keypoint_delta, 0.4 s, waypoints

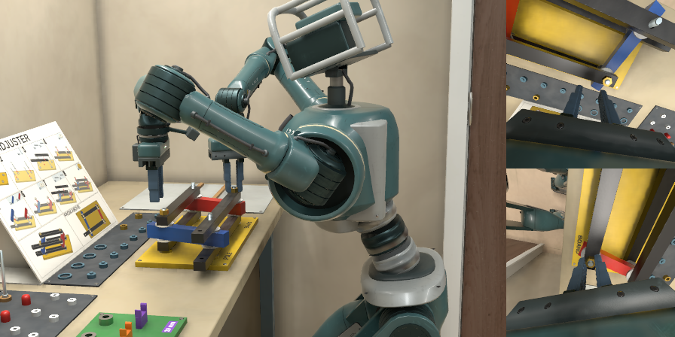R -55 407 1686, 0 100 0, -97 0 -25, 16. L -220 382 1529, 0 100 0, -8 0 -100, 30. Base. Camera 516, 0 21 98, 100 2 0

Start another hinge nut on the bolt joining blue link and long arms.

R500502500491500498509500503 L467525553514499500485500498
